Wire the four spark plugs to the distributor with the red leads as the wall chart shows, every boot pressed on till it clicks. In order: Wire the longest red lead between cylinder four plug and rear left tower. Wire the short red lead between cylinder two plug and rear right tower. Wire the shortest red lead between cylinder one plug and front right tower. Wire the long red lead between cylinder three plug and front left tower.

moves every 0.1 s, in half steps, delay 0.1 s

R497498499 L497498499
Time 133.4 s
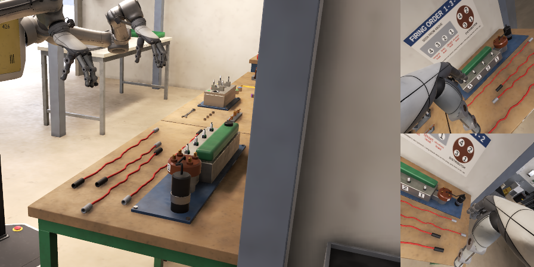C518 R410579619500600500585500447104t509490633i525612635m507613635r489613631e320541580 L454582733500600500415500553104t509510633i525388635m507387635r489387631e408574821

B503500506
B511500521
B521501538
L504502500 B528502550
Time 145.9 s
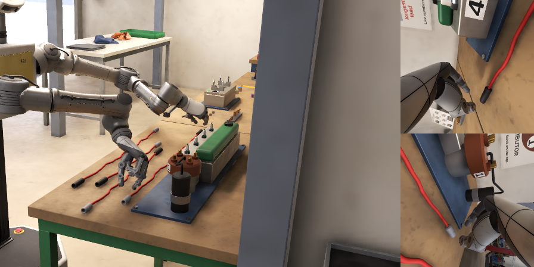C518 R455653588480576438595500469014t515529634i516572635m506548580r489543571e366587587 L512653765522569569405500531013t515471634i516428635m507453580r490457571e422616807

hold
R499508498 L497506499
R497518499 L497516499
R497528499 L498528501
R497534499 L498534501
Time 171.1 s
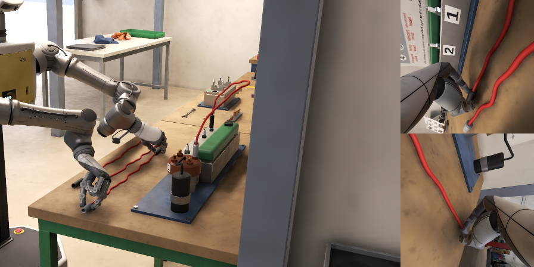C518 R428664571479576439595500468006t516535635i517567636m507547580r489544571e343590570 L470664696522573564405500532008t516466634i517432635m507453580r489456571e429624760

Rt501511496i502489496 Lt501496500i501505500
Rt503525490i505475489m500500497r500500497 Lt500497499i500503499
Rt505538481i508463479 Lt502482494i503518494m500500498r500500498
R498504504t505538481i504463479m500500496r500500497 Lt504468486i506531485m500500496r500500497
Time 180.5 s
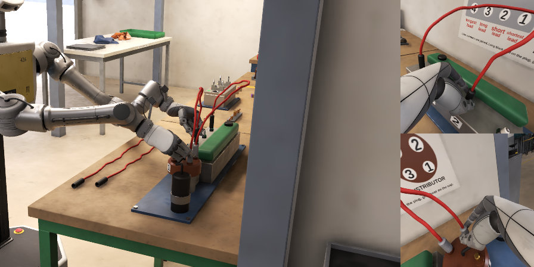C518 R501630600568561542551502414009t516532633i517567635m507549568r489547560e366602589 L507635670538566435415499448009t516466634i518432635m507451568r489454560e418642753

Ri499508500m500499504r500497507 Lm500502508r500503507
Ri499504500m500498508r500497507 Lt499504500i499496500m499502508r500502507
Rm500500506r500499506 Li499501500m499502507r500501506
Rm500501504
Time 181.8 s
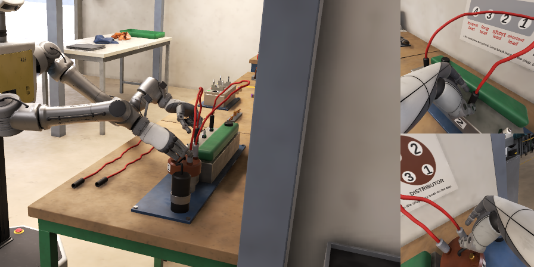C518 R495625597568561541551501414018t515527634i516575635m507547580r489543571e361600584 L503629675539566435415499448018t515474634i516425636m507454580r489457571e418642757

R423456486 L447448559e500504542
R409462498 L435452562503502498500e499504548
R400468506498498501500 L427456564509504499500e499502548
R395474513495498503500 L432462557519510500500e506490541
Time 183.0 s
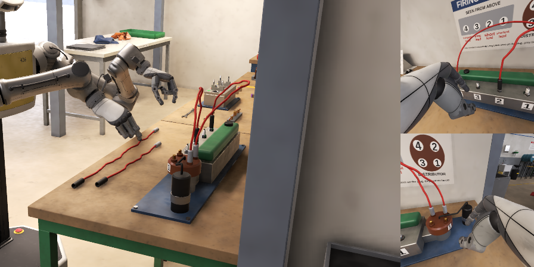C518 R456619604544587525564490424017t515527634i516574635m506547580r489543571e341585569 L476612699524592469405517475018t515474634i516425636m507454580r489457571e426628774

R494516525473488524500 L476484515535516504500e523440519
R491518524474488523500 L478484514534516505500e526422534
R487518525473488524500 L477484516534516505500e523418533
R486520523472488522500 L477484516533516503500e519414531
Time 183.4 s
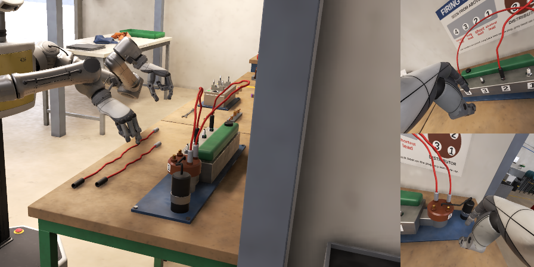C518 R454624608526596509572487432017t515527634i516574635m506547580r489543571e348581573 L471609703520598492402519492018t515474634i516425636m507454580r489457571e431613780

R483524522473488521500 L476484515533516503500e515410528
R480528522474488523500 L476488515534516505500e511414521
R476528522473488524500 L478490514534516505500e507422519
R473532521473488524500 L481498514534516505500e505426511
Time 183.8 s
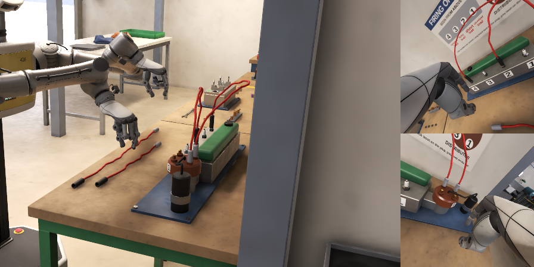C518 R449630612509599491580487442017t515527634i516574635m506547580r489543571e355579577 L467607707518597515402517508018t515474634i516425636m507454580r489457571e434594785

R470534521473488521500e518502514 L481508514534516505500e502432511
R469536519473490521500e529498524 L482522513533518503500e500438507
R465538519473490524500 L485542514533518503500e497450507
R462542519473488524500t500502500i500498500 L492566514531514504500e499464503
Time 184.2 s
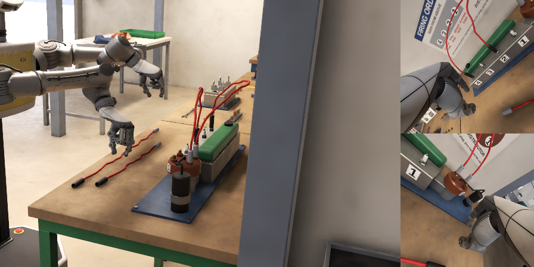C518 R442638615494595471587491452017t515527634i516574635m506547580r489543571e360579582 L463612711519591538404511524018t515474634i516425636m507454580r489457571e433581787

R459546518473488524500t500506499i500494499r500500499 L498586513528512504500e500470493
R458546516473490521500t500500501i499500500r500500501 L504600510523512502500t500497500i500503500e502488492
R457544515475490520500t500501500i500498500r500500501 L508606509517510504500t500495499i501507498m500499500e504524491
R463536513480492517500t501510497i502489497m500501498r500500498 L511602507511506503500t500499500i500502500
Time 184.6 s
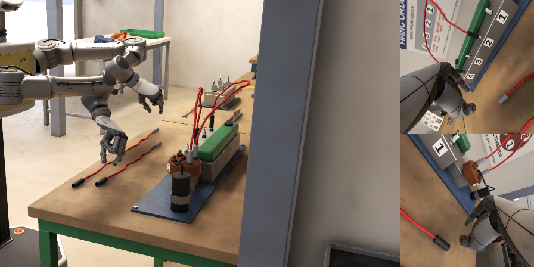C518 R433648617483586452592496461014t515529634i516572635m506546580r489543572e365581586 L465633714521583552406503534014t515471634i517428635m507453580r489457571e434579785

R476524510487494513500t500501500i500500501m500501501r500500499 L513596506508506502500t500499500i500502500
R484512505492496510500t499497501i499504501 L510578505507504500500t500492498i501508498m500500498r500500498
R492504503r500500501 L504552502t500501500i499500500m500500501r500499500
Rr500500501 L500526500502502499500t499502501i499496501m500500501r500500501
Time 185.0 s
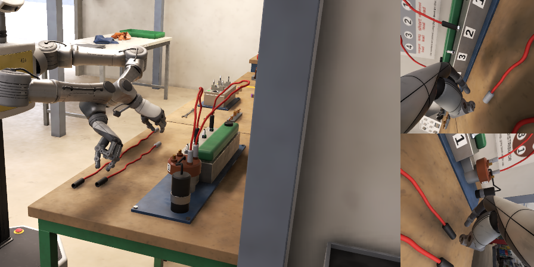C518 R430652619479581445593500464013t515530634i517572635m506547580r489543571e368582588 L467650715522580556407500536007t516467633i517433634m507453579r489456570e434589783

Lr500500501
Li500498500
hold
L498498501
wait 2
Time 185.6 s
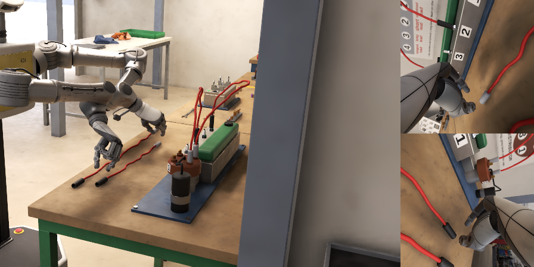C518 R429652619478581445593500464014t515529634i516572635m506548581r489543571e368582588 L467652716522580556407500537014t515471634i517428635m507453580r489456571e434590783

R497500499
R496500498
hold
hold
R498498501
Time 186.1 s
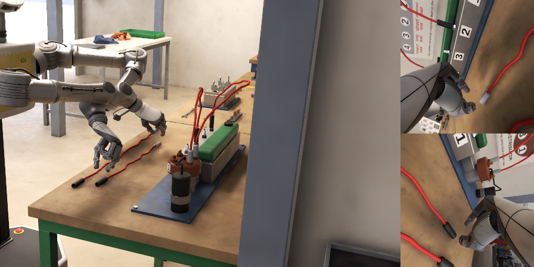C518 R429652618478581445593500464014t515529634i516572635m506548581r489543571e367582588 L467652716522580556407500537014t515471634i517428635m507453580r489456571e434590783

R498500501 L497500499
R498508501 L497508499
R498518501 L500518500e500510493
R498530501 L500530500498498501500e500514493
R498538501 L497540499497498499500e500522496
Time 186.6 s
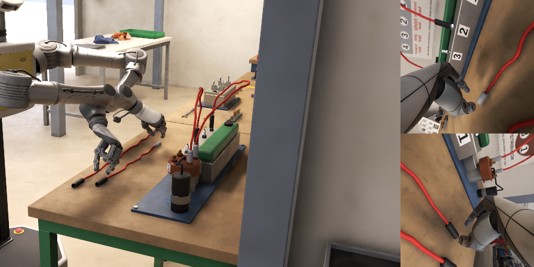C518 R429656618478581445593500464014t515529634i516572635m506548581r489543571e368584589 L468656715521580556407500536014t515471634i517428635m507453580r489456571e434591783

R497538499 L497538499
R497528499499500498500t501502500i500498500 L497528499t501497500i500501500
R497522499t501505500i500495500 L496522500t501494500i500504500
R498516501t501505500 L497516502
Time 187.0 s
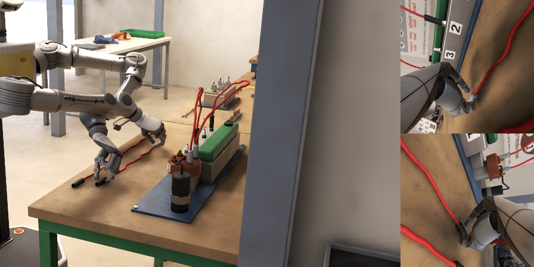C518 R429663618478581445593500464011t515532634i517570636m506547581r489543571e369588590 L467663715522580556407500536011t515468634i517429635m507453580r489456571e434596782

R498508501t501504500i500495500 Lt501495500i500504500
Rt501504500i501495500 Lt501495500i500504500
Rt501504500i501494500 L500500500t501495500i500505500
Rt500499500i501493500 Lt501493498i501507498
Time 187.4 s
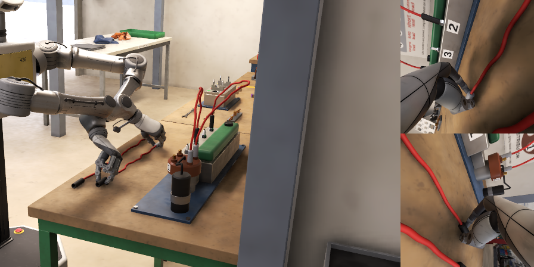C518 R429664618479581445593499464005t516535635i517567636m506547581r489543571e369589590 L467664715522580556407500536005t516464635i516433636m507453580r489456571e434597782

Rt501508498i502489497m500500499 Lt502478491i503521492m500500497r500500497
Rt502523491i504476489m500500497r500500497 Lt504464482i506533483
R496500500503500501500t504537483i507464481m500500496 L497498499t505461480i507535481m500500496r500500497
R498490504506500499500t505539481i508462479r500500497 L496490498496500500500t505461481i508536481m500500497r500500497
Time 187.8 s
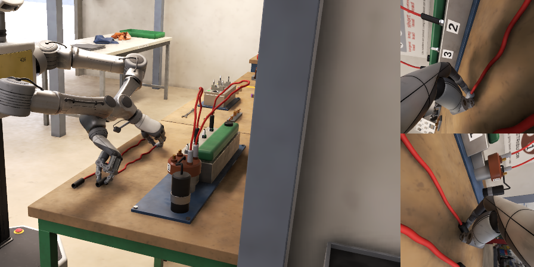C518 R429664618479581445593500464003t516537634i517564636m506548578r489543569e369589590 L467664715522580556407500536002t517462634i517435635m507453577r489456568e434597782

R500474507509502495500t505538481i508462479m500500497r500500497 L497480495492498503500t505463481i507537480m500500497r500500497
R502446511515504491500t504535483i507465481m500500497r500500497 L495458491486498504500t504469486i506531485m500500497r500500497
R503426517522504486500t503527489i505472487m500500497r500500497 L493440488479498504500t502476491i504523491m500500497r500499497e498470520
R506418517527504483500t502519493i504479492m500500497r500501497 L492430486474496504500t501482494i503517494m500500497r500499497e497464525
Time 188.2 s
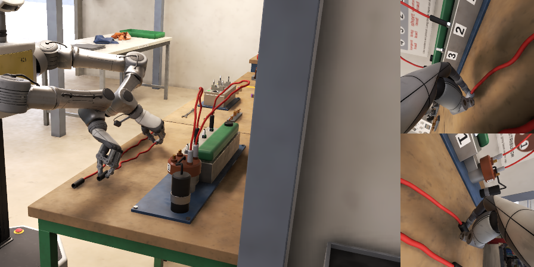C518 R431654621484588455592497461002t516537634i517564636m507548574r489543565e365584586 L467656713519586547406502534002t516462634i517435635m507452573r489456564e434593786

R511420517532504483500t502519493i503479492m500500497r500501497 L493430485471496506500t501482494m500500497r500499497
R516428514532506483500t502524491i503475489m500500497r500501497 L499432487469496507500t501482494m500500497r500499497
R520436513531508481500t503528489i504471487m500500497 L503436489469496507500t502479492i504520492m500500497r500499498
R523448511531508481500t504532486i506468485m500500497r500501498 L503442493471496506500t502481493i503518493m500499497r500498499
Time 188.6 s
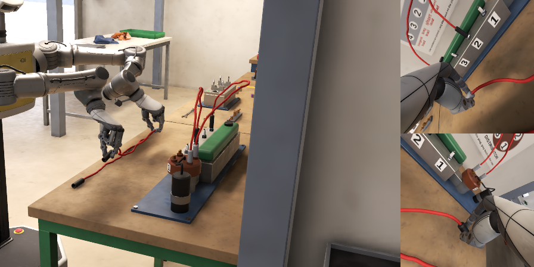C518 R435639625495597477590494457003t516537634i517564636m507548571r489545562e359579581 L466642709513595528405504531003t516463634i518435635m507452569r489455560e432587793

R526456508528508480500t503528488i505472487m500500497 L506448494471496506500t501482493
R528462506528508480500t503524491i505476490m500501498r500502499 L509454495469496507500t501482494
R529466505530508479500t502518494i502482493 L512460497469496507500t502481494i502517494e486488535
R529470505530508479500t502520493i503479492e485520488 L513466499468496506500t502481494
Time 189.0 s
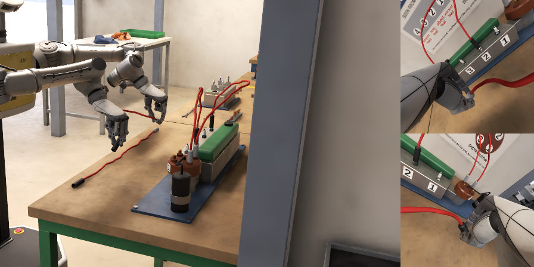C518 R442631628509600498586492450004t516537634i517564636m507549568r489547560e355579578 L468633707508600506404506527004t516463634i517435635m507451567r489453560e429583801

R529470505530508479500t503520493e489526490 L514468500468496506500t502481494
R529470505530508479500t503525491i505476490 L516468499469496507500t502479493i503519493
R529470505530508479500t502523491i504477490 L516466499471496506500t502481493i503518493
R528472506530508479500t503524491i500475489 L514470500470496505500t502482493
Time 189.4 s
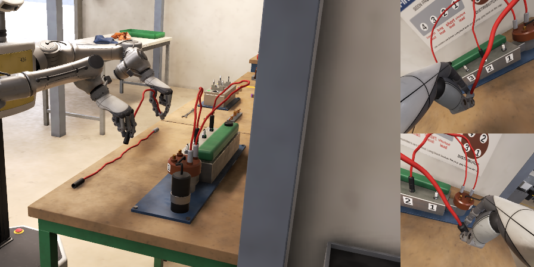C518 R449624630523595519581491443002t517538634i526564636m507549568r489547560e352584575 L472626706503599483403506523003t516462634i517434635m507451567r489453560e426583808

R529470505530508479500t504526489i497471486 L516468499470496505500t502482493
R529472505528510480500t505531486i507468484 L513470499469496507500t502480493i504520493
R529472505530510479500t505535484i507465482 L514470500469496507500t502482494i503518494
R529474508530508479500t506538481i508462479 L516470499470496505500t501482494
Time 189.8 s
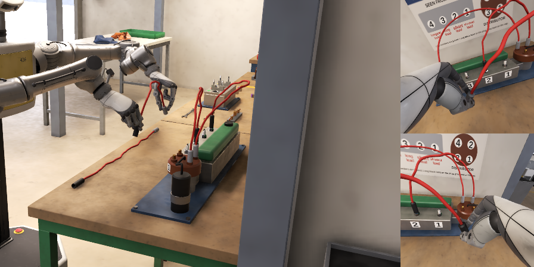C518 R457618632539585536576493435003t516538634i517565636m507549567r489547560e351588574 L475619705499592462402506518003t516462634i518434636m507451567r489453560e422584814

R530472507530508479500t506538481 L515468498470496505500t502482494i502518493
R533476508528510480500t506537481 L513470499468496506500t502482494
R539482509528510480500t506537481 L513472499468496506500t502482494
R554496511527512479500t506537481 L516472499469496507500t502482494
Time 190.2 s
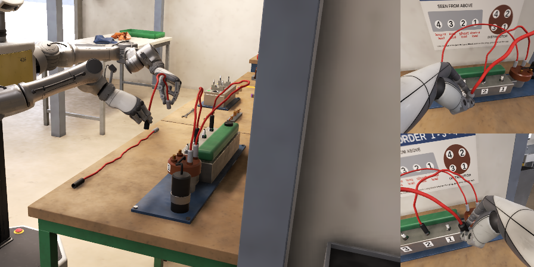C518 R465612634553569550571497429002t517538634i517565636m507549567r489547560e352594575 L479613704496581441401505514004t516463634i517435635m507451567r489453560e419587819

R568510512523514481500t506537481e519530516 L515470498471496506500t502482494e494510509
R575528510518516487500t506537481e547546546 L515472498470496505500t502482494e496512509
R576538512509516492500t506537481e554554556 L513470499468496506500t502482494
R569546516504514495500t506537481 L512472497469496507500t502480493i503520493
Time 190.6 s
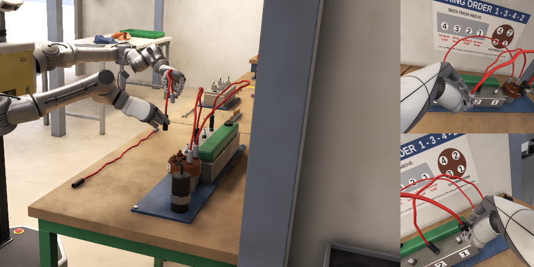C518 R482617637564556552563501422002t517538634i517565636m507549567r489547560e361603584 L483606703494565425401503510004t516463634i517435635m507451567r489453560e418589821

R562540520501510497500t506537481 L512472497470496505500t502481493i503518493
R552532524499508498500t506537481 L511474495473496505500t502480493i504520493
R543522528t506537481 L510476496475496506500t502480493
R532514525t506537481 L505482497480498503500t502481494i503519493
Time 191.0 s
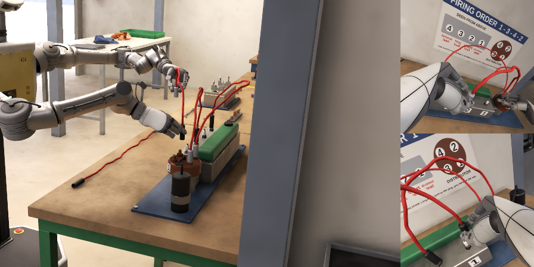C518 R495625642567555549559500419002t517538634i517565636m507549567r489547560e370607595 L486600701494549413400500507003t516462634i519435636m507451567r489453560e417594822

R522510517t506537481 L502490496488498500500t501482494i501518493
R510504508t505534484i507464481 Lt502482494
Rt504526489i505471487m500500499r500500499 Lt502482494
Rt503519493i504478491 Lt502482494
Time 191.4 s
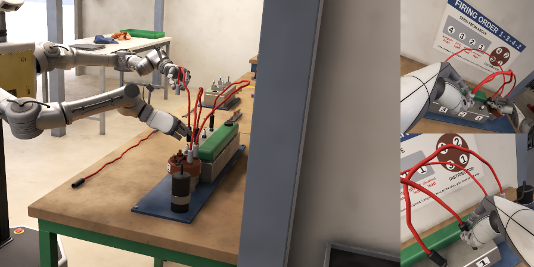C518 R498627644567555549559500419003t517538634i517565636m507549567r489547560e373607598 L487599701495544410400500506003t516463634i517434635m507451567r489453560e417597821

Rt503517494i503480492 Lt502482494
Rt503517494 Lt502482494
Rm500500501r500500501 Lt502482494
R496496498 L496496498t502482494
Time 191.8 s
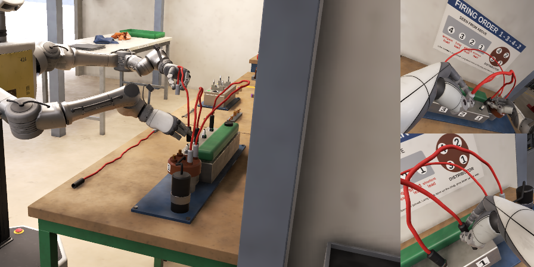C518 R498627644567556549559500419004t516537634i517564636m507549567r489547559e373607598 L487599701495544410400500506003t516463634i517435635m507451567r489453560e417597822

Ri503481493 L495496496t502482494
Lt502482494
Lt502482494
Lt502482494
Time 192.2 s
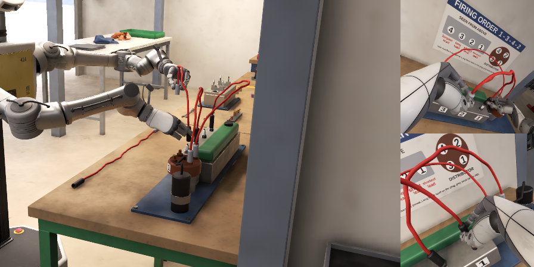C518 R498626644567556549559500419004t516537634i518564636m507549567r489547560e373607598 L486599701495544410400500506003t516463634i517435635m507451567r489453560e417597821

Lt501482494
Lt501482494
R497498499501500502500 Lt501482494
R497498499500500504500 Lt501482494
R497500499498500508500 Lt501482494
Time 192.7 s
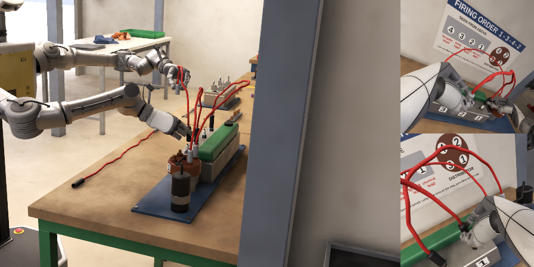C518 R498626644567556549559501419004t516537634i518564636m507549567r489547560e373606598 L487599701495544410400500506003t516463634i517435635m507451567r489453560e417597821

R496502500498500513500 Lt501482494
R494506499500500512500 Lt501482494
R496512498 Lt501482494
R496516498 Lt501482494
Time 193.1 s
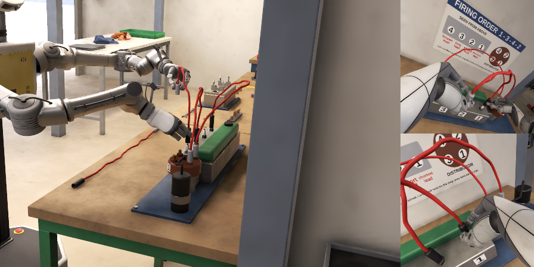C518 R498629644562561549559505419004t516537634i518564636m507549567r489547560e374605599 L487599701495544410400500506003t516463634i517435635m507451567r489453560e417597821

R496514498 Lt501482494
R497506499t505518494 Lt501482494
Lt501482494
Rt505518494 Lt501482494
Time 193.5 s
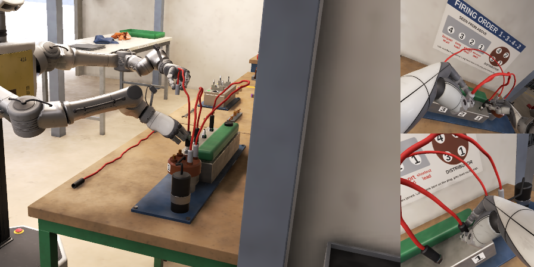C518 R498631644562561549559505419004t516537634i518565636m507549567r489547560e374606599 L487599701495544410400500506003t516463634i517435635m507451567r489453560e417597821

Rt505518494 Lt501482494
Rt505518494 Lt501482494
Rt505518494 Lt501482494
Rt505518494 Lt501482494
R497498499t505518494 Lt501482494
Rt506519494 Lt501482494
Rt506519494 Lt501482494
Rt506519494 Lt501482494
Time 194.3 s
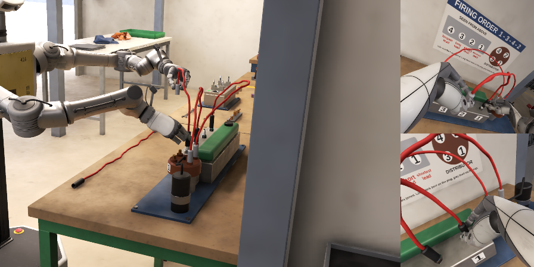C518 R498631644562561549559505419004t516537634i518565636m507549567r489547560e374606599 L487599701495544410400500506004t516463634i517435635m507451567r489453560e417597821

Rt506519494 Lt501482494
Rt506518494i502481493 Lt501482494
Rt506518494 Lt501482494
Rt506518494 Lt501482494
Rt506518494 Lt501482494
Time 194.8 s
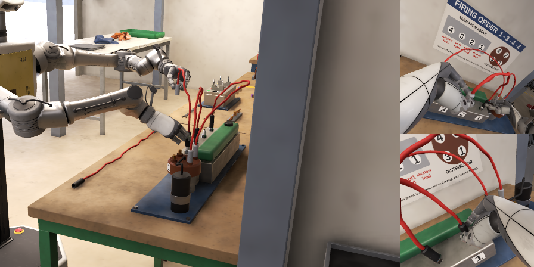C518 R498631644562561549559505419004t516537634i517565636m507549567r489547560e374606599 L487599701495544410400500506004t516463634i517435635m507451567r489453560e417597821

Rt506519493 Lt501482494
Rt506519493 Lt501482494
Rt506518494 Lt501482494
Rt506518494i503481493 Lt501482494
Rt506518494 Lt501482494
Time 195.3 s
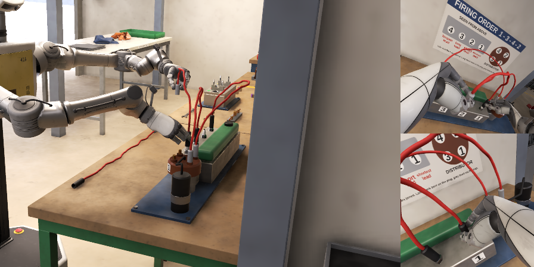C518 R498631644562561549559505419003t516537634i517565636m507549567r489547560e374606599 L487599701495544410400500506004t516463634i517435635m507451567r489453560e417597821

Rt506518494 Lt501482494
Rt506518494 Lt501482494
Rt506518494 Lt501482494
Rt506518494 Lt501482494
Rt506518494 Lt500482494
Rt506518494 Lt500482494
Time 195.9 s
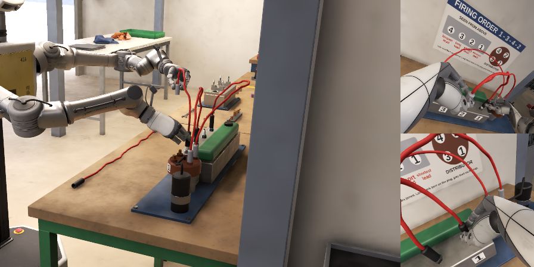C518 R498631644562561549559505419003t516537634i517565636m507549567r489547560e374606599 L487599701495544410400500506004t516463634i517435635m507451567r489453560e417597821

Rt506518494 Lt500482494
Rt506518494 Lt500482494
Rt506518494 Lt500482494
R497500499t506518494 Lt500482494
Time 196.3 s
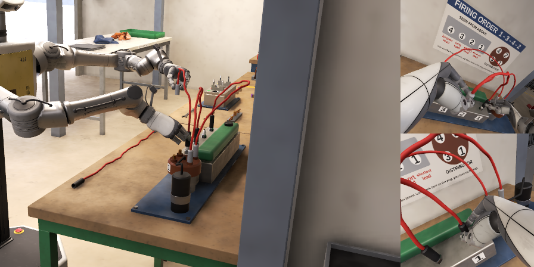C518 R498631644562561549559505419003t516537634i517565636m507549567r489547560e374606599 L487599701495544410400500506004t516463634i517435635m507451567r489453560e417597821

R497504499t506518494 Lt500482494
R497508499t506518494 Lt500482494
R497514499t506520493i503479492 Lt500482494
R497522499t507524491i505475490 Lt500482494
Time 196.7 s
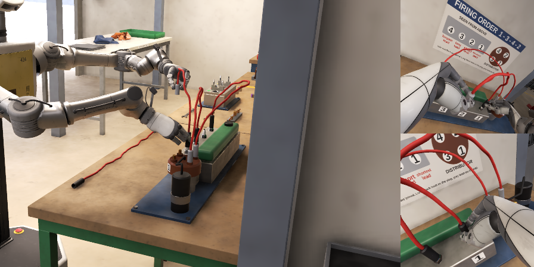C518 R498632644563561549559504419003t516537634i517565636m507549567r489547560e374607600 L486599701495544410400500506004t516463634i517435635m507451567r489453560e417597821

R497528499t507528488i505472487 Lt500482494
R497530499t507531486i506469485 Lt500482494
R497534499t508535483i507465482 Lt500482494
R499532498t508537481i507462479 Lt500482494
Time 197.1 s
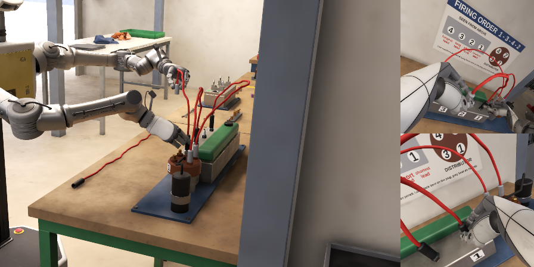C518 R498635644563560549559504419002t517538634i518565636m507549567r489547560e374609600 L486598701495544410400500506004t516463634i517435635m507451567r489453560e417597821

Rt505537481i507461478 Lt500482494
R499524498t505537481 Lt500482494
R499514498t504537482 Lt500482494
R499506498t504537482 Lt500482494
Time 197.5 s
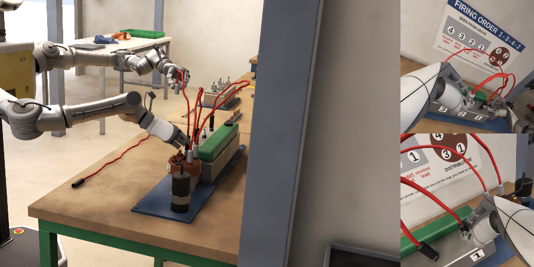C518 R498635644563560549559504419002t517538634i518564636m507549567r489547560e374608600 L486599701495544410400500506004t516463634i517435635m507451567r489453560e417597821

R499498498t505537481 Lt500482494
R497494499t504537481i507462479 Lt500482494
R497494499t505537481 Lt500482494
Rt505537481 Lt500482494i503519493
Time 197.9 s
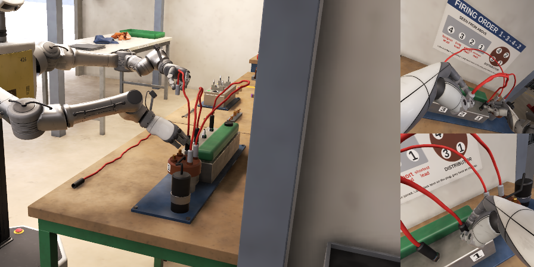C518 R498635644562561549559505419003t516538634i518564636m507549567r489547560e374608600 L487599701495544410400500506004t516463634i517435635m507451567r489453560e417597821

Rt505538481 Lt500482494
Rt505538481 Lt500482494
Rt505538481 Lt500482494
Rt505538481 Lt500482494
R497494499500500500500t504538481 Lt500482494
Rt504538481 Lt500482494
Rt504538481 Lt500482494
Rt504538481 Lt500482494
Rt504538481 Lt500482494
